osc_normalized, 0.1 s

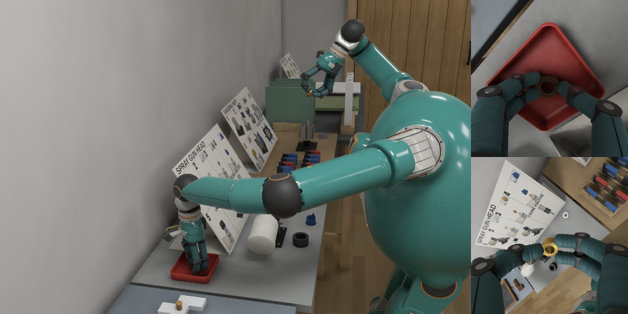R 342 -146 383, 54 16 -83, -55 -67 -49, 12, tips 0 -16 130, 12 13 131, -12 14 131. L 551 360 20, 1 0 -100, 78 -63 1, 21, tips 0 19 144, 12 -19 146, -12 -19 146. Base. Camera 51 1270 739, 34 -86 -37, -94 -35 -5

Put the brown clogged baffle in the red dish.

[0.000, 0.000, 0.000, 0.000, 0.000, 0.000, 1.00, 0.000, 0.000, 0.000, 0.000, 0.000, 0.000, 0.000, 0.000, 0.000, 0.000, 0.000, 0.000, 0.000, 0.000, 0.000, 0.90, 0.000, 0.047, 0.025, 0.000, -0.040, 0.019, 0.000, -0.041, 0.016, 0.000, 0.000, 0.000]
